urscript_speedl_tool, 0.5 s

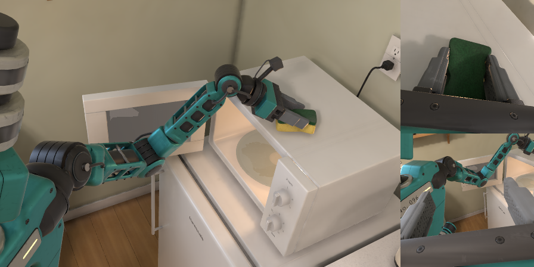R -33 485 186, -18 7 98, 98 -5 18, 94. L 294 639 815, 91 42 -1, -1 -1 -100, 48. Camera 1794, 5 66 75, 100 -7 0

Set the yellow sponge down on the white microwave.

speedl(in_tool([0.000, 0.000, 0.000, 0.00, 0.00, 0.00]), a=5) # right
rq_move(0) # right
speedl(in_tool([-0.001, -0.001, 0.001, 0.01, 0.00, -0.01]), a=5) # left
rq_move(15) # left
